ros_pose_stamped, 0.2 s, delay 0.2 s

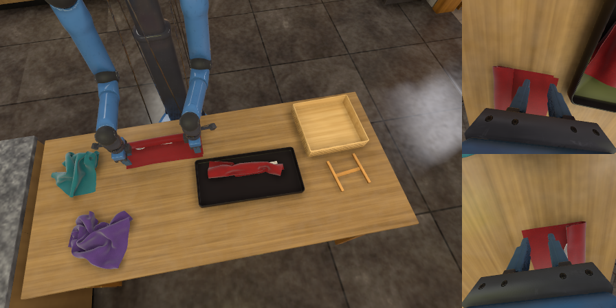R 434 -202 37, -4 0 -100, -100 1 4, 37. L 432 118 37, -5 0 -100, 100 -1 -5, 37. Base. Camera 1028 191 1121, -44 6 -90, 18 98 -2
right_pose: {position: {x: 0.4343, y: -0.2016, z: 0.0372}, orientation: {x: 0.705, y: -0.709, z: -0.015, w: 0.015}}
right_gripper: {position: 0.0370}
left_pose: {position: {x: 0.4322, y: 0.1180, z: 0.0372}, orientation: {x: -0.711, y: -0.703, z: 0.017, w: 0.016}}
left_gripper: {position: 0.0370}
base: {forward: 0.0000, left: 0.0000, turn_left: 0.000}

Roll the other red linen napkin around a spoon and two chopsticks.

right_pose: {position: {x: 0.4496, y: -0.2017, z: 0.0359}, orientation: {x: 0.705, y: -0.709, z: -0.017, w: 0.016}}
left_pose: {position: {x: 0.4474, y: 0.1176, z: 0.0363}, orientation: {x: -0.711, y: -0.703, z: 0.019, w: 0.019}}
base: {forward: 0.0001, left: 0.0000, turn_left: 0.000}
